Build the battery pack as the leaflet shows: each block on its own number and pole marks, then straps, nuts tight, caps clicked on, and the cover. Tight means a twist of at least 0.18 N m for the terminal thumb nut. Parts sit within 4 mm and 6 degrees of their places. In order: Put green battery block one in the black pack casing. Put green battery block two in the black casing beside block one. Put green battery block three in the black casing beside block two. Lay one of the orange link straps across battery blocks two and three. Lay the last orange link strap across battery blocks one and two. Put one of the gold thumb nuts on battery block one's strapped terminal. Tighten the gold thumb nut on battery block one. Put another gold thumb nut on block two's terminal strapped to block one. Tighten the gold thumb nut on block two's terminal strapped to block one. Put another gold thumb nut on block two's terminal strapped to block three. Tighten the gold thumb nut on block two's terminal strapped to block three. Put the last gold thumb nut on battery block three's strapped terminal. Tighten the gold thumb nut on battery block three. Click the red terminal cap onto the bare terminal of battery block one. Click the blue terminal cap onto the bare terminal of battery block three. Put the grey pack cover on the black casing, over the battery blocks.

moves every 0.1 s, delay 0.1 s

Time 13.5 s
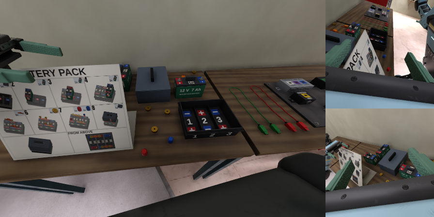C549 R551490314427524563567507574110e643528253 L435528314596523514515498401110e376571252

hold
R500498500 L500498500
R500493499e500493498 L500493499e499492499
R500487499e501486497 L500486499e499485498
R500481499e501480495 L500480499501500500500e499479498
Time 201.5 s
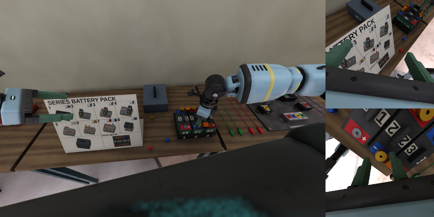C549 R543616334499600500549500587038e613536308 L415571321565558550561500421110e357568225

R449493520500509499500
R452498524500510500507
R456503527500510501500
R458510528500510501506
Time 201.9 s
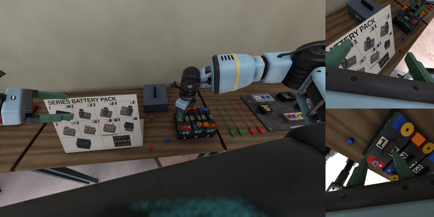C549 R522614343500600500560500580051e594534319 L415572321565558550561500421110e358568225

R458516529500510501500
R459522527501509500503
R460526524501510500500
R460529521500510501500e450521504
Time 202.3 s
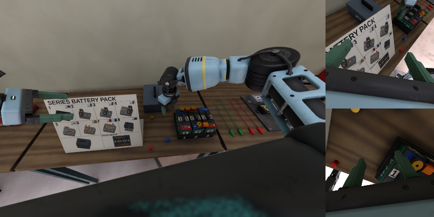C549 R504622355500600500571500570060e573540326 L415572321565558550561500421110e358568225

R460531518500510501500
R461532515501508500500
R462535512501506500500
R471534510501504500500
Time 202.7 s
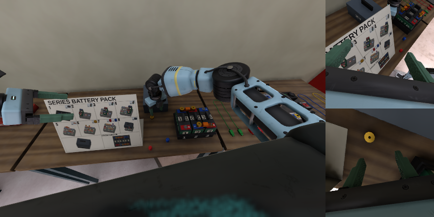C549 R486636363500600499580501560060e551551326 L415572321565558550561500421110e358568225

R484532506501502500500
R495523503
R500511501
hold
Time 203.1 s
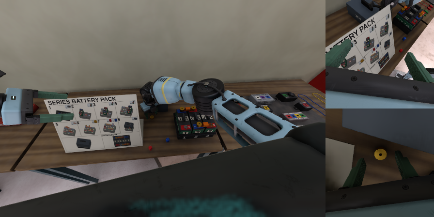C549 R480646365500600499582500557060e536562322 L415572321565558550561500421110e358568225

hold
hold
R500505502500500500490
R500509503500500500484
R500510501
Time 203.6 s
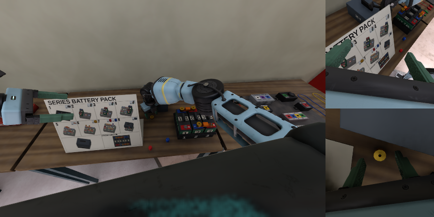C549 R480647365500600500582500558060e536562321 L415572321565558550561500421110e358568225

R500508500500500500497
R500506500
R500505500500500500460
R500504500
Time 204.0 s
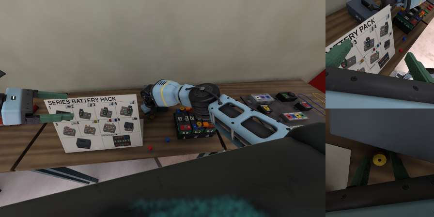C549 R480651365500600500582500558041e534565320 L415572321565558550561500421110e358568225

R500503500
hold
R500500500
R500494500
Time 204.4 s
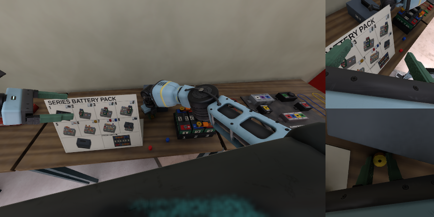C549 R480652366500600500582500557026e533566320 L415572321565558550561500421110e357568225

R500485500
R500472500
R500467499
R500478499
